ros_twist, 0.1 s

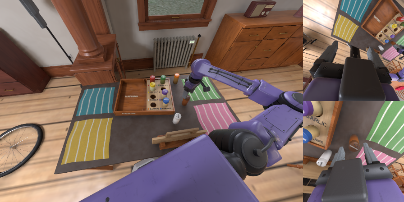R 397 -430 117, 1 0 -100, 25 -97 0, 60. L 534 149 542, 0 0 -100, 0 -100 0, 94. Base. Head -25 55. Camera 114 -31 640, 52 -24 -82, -42 -91 0

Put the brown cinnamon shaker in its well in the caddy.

right_twist: {linear: {x: -0.001, y: 0.001, z: -0.101}, angular: {x: 0.00, y: 0.00, z: 0.00}}
right_gripper: {position: 0.060}
left_twist: {linear: {x: 0.000, y: 0.000, z: 0.000}, angular: {x: 0.00, y: 0.00, z: 0.00}}
left_gripper: {position: 0.094}
cmd_vel: {linear: {x: 0.000, y: 0.000}, angular: {z: 0.00}}
head: {pan: 0.00, tilt: 0.00}
